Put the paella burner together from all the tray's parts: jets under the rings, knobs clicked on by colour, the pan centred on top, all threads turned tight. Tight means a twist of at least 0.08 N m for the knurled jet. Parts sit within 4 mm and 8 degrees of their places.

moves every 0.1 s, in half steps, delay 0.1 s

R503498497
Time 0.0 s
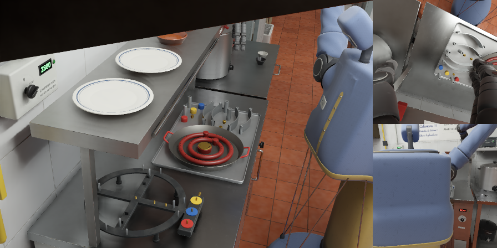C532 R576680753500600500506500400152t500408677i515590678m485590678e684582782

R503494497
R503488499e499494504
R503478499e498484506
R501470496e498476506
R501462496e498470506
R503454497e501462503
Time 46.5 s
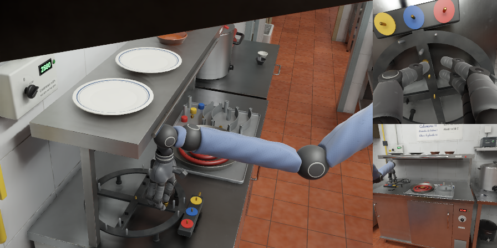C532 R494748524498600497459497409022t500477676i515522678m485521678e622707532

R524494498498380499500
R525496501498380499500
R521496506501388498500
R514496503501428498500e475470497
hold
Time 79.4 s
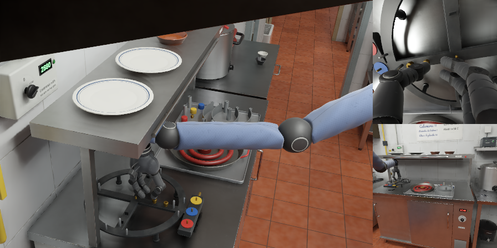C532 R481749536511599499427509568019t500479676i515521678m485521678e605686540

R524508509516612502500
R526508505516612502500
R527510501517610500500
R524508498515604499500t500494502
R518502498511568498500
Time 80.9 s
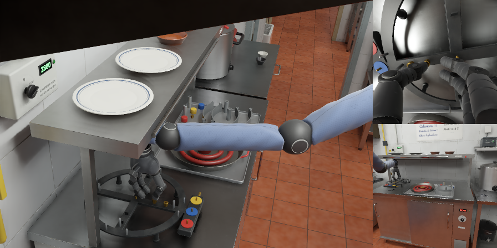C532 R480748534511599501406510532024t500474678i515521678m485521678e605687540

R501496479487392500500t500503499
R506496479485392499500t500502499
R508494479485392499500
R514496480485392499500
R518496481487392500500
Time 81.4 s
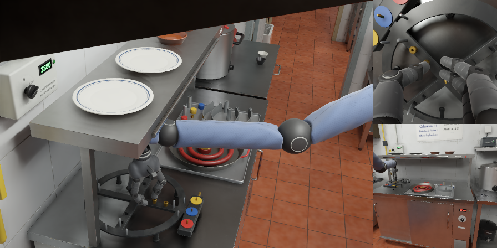C532 R481748528510599501423509437021t500478677i515521678m485521678e605686539

R521494484487392500500e485474507
R523494489486392497500e481468510
R524494494486392497500e479466511
R523494496488400498500
R516494497492436499500
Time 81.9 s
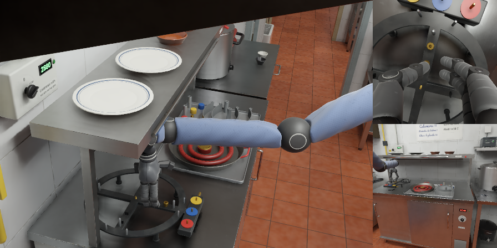C532 R486748527510600501510500401021t500477677i515521678m485521678e604684539

R508494496496476499500
hold
R505496498
hold
hold
R508496496
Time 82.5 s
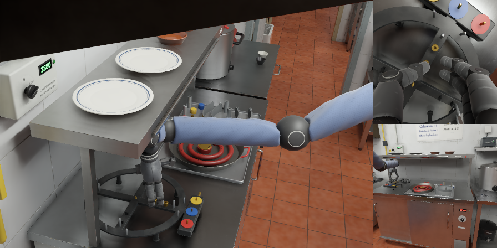C532 R486748526510599501521499402021t500477676i515521678m485521678e603683539

hold
R508496496
hold
hold
hold
R503504497
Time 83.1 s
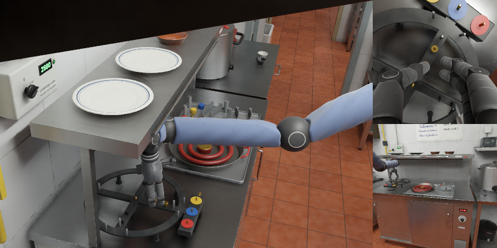C532 R487748526510599501520499402021t500477676i515521678m485521678e603683538

R501512498500508500500
R495514496504544499500
R487514495508584501500
R484514498510604502500t500498502
R485514505510608502500t500497503
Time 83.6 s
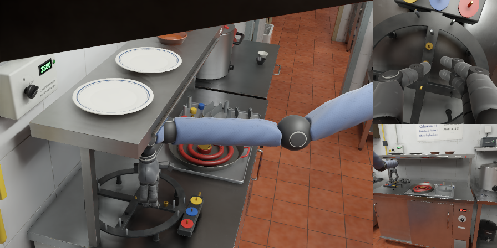C532 R484749526510599501470504405018t500480675i515521678m485521678e603683539

R488512510512610502500t500496503
R491512514512610502500t500495503
R494512517512610502500t500494503
R499512521512612502500t500493503
R503512520512610502500
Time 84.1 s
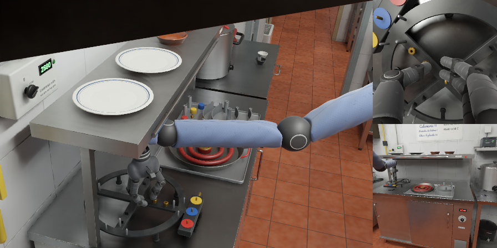C532 R480749530512599501404511475017t500481676i515521678m485521678e603684539

R508510520513610505500t500492503
R512510519514610503500t500491504
R517510519514612503500t500491503
R519510518515610501500t500491503
R522510515516610502500t500493502
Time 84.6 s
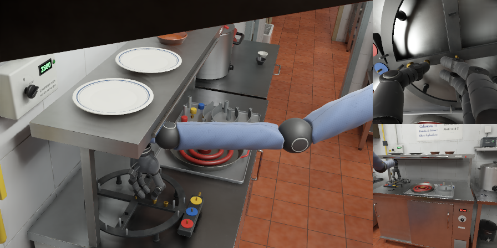C532 R481749536511599499427509568022t500477677i515521678m485521678e605686540

R524510511516612502500
R526510505516610502500
R525510501517610500500t500496502
R525508496518604498500
R518502496513566498500t500497502
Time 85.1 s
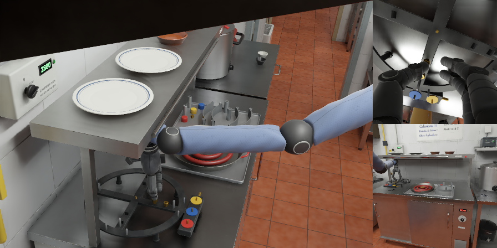C532 R487748537510600499517499599023t500476677i515521678m485521678e606687541

R509496499507520498500
R497498503498460499500t500497501
R489500502492416499500
R485500499489394500500t500499500
R486500493489390500500
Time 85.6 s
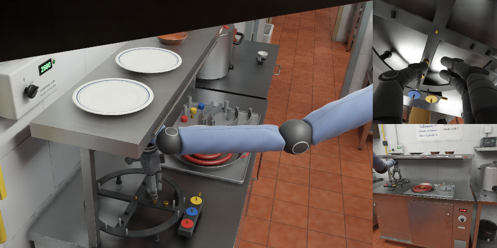C532 R484748537511599500478502598024t500475678i515521678m485521678e606688541

R486500486489388500500
R487498484487388500500t500501500
R490498481487388502500
R492496480487392502500t500503499
R499496480487392502500
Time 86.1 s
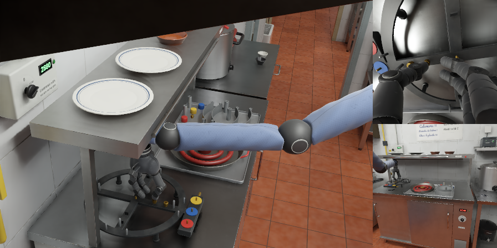C532 R480749533511599501406510532023t500476678i515521678m485521678e605687540

R501496479485392499500t500502499
R506498479485390499500
R508494477485392499500
R516496480487392500500
R517494483487392500500
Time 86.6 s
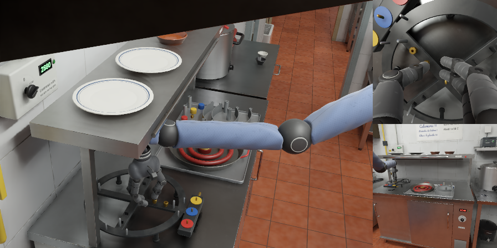C532 R481748528510599501423509437021t500477677i515521678m485521678e605686539

R520496486485392499500
R521494489486390497500
R524494492486392497500
R523494496488400498500
R516494497492436499500e482468515
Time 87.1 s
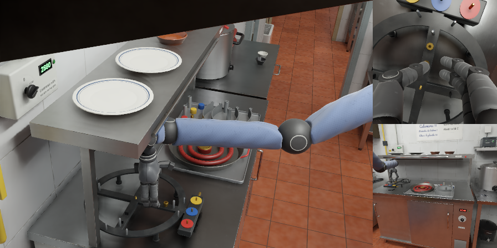C532 R486748526510600501510500401021t500477677i515521678m485521678e604685538

R510496497496476499500e484472515
R505496498e486478514
hold
R505498498t500501500
R505506498
